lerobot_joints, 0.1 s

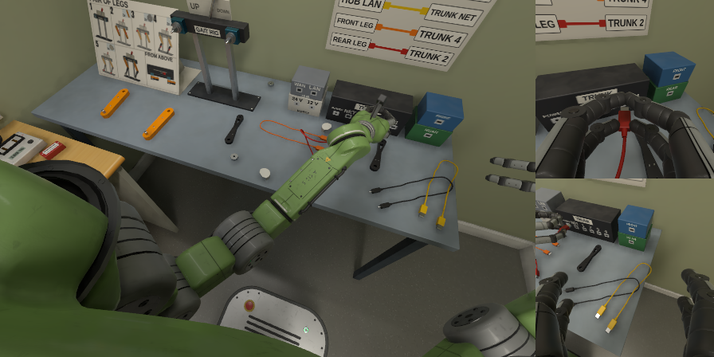R joints 43 -8 84 60 93 -130 96, 543 -389 1010, 71 30 -64, 39 -92 0, 126, tips 18 -74 147, 18 74 147, -18 74 147, -18 -74 147. L joints -29 -3 64 50 0 -49 116, 699 -105 921, 88 -32 -35, -34 -94 1, 0, tips 18 4 144, 18 -5 145, -18 -13 145, -18 13 146. Torso joints 570. Base. Camera 98 22 1403, 50 19 -84, 35 -94 0
{"right_j1.pos": 43.1, "right_j2.pos": -8.3, "right_j3.pos": 83.7, "right_j4.pos": 59.8, "right_j5.pos": 93.3, "right_j6.pos": -130.3, "right_j7.pos": 95.7, "right_grip.pos": 100, "right_thumb_x.pos": 18.4, "right_thumb_y.pos": -73.9, "right_thumb_z.pos": 146.6, "right_index_x.pos": 18.4, "right_index_y.pos": 73.8, "right_index_z.pos": 146.7, "right_middle_x.pos": -18.4, "right_middle_y.pos": 73.8, "right_middle_z.pos": 146.7, "right_ring_x.pos": -18.4, "right_ring_y.pos": -73.8, "right_ring_z.pos": 146.7, "left_j1.pos": -29.2, "left_j2.pos": -3.1, "left_j3.pos": 63.8, "left_j4.pos": 50.0, "left_j5.pos": 0.0, "left_j6.pos": -49.2, "left_j7.pos": 116.4, "left_grip.pos": 0, "left_thumb_x.pos": 18.4, "left_thumb_y.pos": 4.5, "left_thumb_z.pos": 144.5, "left_index_x.pos": 18.4, "left_index_y.pos": -4.8, "left_index_z.pos": 144.7, "left_middle_x.pos": -18.4, "left_middle_y.pos": -12.8, "left_middle_z.pos": 145.4, "left_ring_x.pos": -18.4, "left_ring_y.pos": 13.3, "left_ring_z.pos": 145.5, "t1.pos": 569.6, "forward.pos": 0.0, "left.pos": 0.0, "turn_left.pos": 0.0}

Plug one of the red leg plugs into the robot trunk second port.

{"right_j1.pos": 43.1, "right_j2.pos": -8.3, "right_j3.pos": 83.8, "right_j4.pos": 59.8, "right_j5.pos": 93.4, "right_j6.pos": -130.3, "right_j7.pos": 95.7, "right_grip.pos": 100, "right_thumb_x.pos": 18.4, "right_thumb_y.pos": -73.8, "right_thumb_z.pos": 146.7, "right_index_x.pos": 18.4, "right_index_y.pos": 73.6, "right_index_z.pos": 146.7, "right_middle_x.pos": -18.4, "right_middle_y.pos": 73.6, "right_middle_z.pos": 146.7, "right_ring_x.pos": -18.4, "right_ring_y.pos": -73.6, "right_ring_z.pos": 146.7, "left_j1.pos": -34.0, "left_j2.pos": 3.8, "left_j3.pos": 55.4, "left_j4.pos": 45.9, "left_j5.pos": -20.6, "left_j6.pos": -50.2, "left_j7.pos": 138.4, "left_grip.pos": 0, "left_thumb_x.pos": 18.4, "left_thumb_y.pos": -19.9, "left_thumb_z.pos": 128.8, "left_index_x.pos": 18.4, "left_index_y.pos": 31.5, "left_index_z.pos": 117.3, "left_middle_x.pos": -18.4, "left_middle_y.pos": 26.5, "left_middle_z.pos": 118.7, "left_ring_x.pos": -18.4, "left_ring_y.pos": -26.9, "left_ring_z.pos": 118.8, "t1.pos": 569.6, "forward.pos": 0.0, "left.pos": 0.1, "turn_left.pos": 0.0}
